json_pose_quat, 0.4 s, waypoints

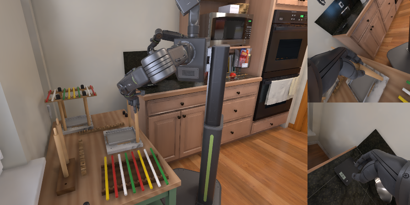R 493 -429 472, 0 0 -100, 88 -48 0, 18, tips 13 24 104, 20 55 105, 5 55 105, -9 34 55, -18 33 50. L 303 267 234, -3 -2 -100, -27 96 -1, 13, tips 12 -26 105, 20 -50 105, 6 -52 104, -8 -36 47, -18 -35 43. Base. Camera -127 1069 614, 35 -87 -35, -93 -37 -2
{"right": {"position": [0.493, -0.429, 0.472], "rotation": [0.001, -0.859, -0.512, -0.001], "gripper": 0.018, "thumb": [0.013, 0.024, 0.104], "index": [0.020, 0.055, 0.105], "middle": [0.005, 0.055, 0.105], "ring": [-0.009, 0.034, 0.055], "little": [-0.018, 0.033, 0.050]}, "left": {"position": [0.303, 0.267, 0.234], "rotation": [0.015, 0.135, -0.991, 0.007], "gripper": 0.013, "thumb": [0.012, -0.026, 0.105], "index": [0.020, -0.050, 0.105], "middle": [0.006, -0.052, 0.104], "ring": [-0.008, -0.036, 0.047], "little": [-0.018, -0.035, 0.043]}, "base": [0.000, 0.000, 0.000]}

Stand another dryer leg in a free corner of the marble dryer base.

{"right": {"position": [0.492, -0.429, 0.472], "rotation": [-0.001, -0.858, -0.513, 0.002], "index": [0.019, 0.055, 0.106], "ring": [-0.009, 0.034, 0.054]}, "left": {"position": [0.306, 0.267, 0.232], "rotation": [0.021, -0.157, -0.987, 0.001], "gripper": 0.000, "thumb": [0.016, -0.042, 0.100], "index": [0.019, -0.042, 0.102], "middle": [0.005, -0.048, 0.102], "ring": [-0.008, -0.035, 0.048], "little": [-0.018, -0.034, 0.043]}, "base": [0.000, 0.000, -0.001]}
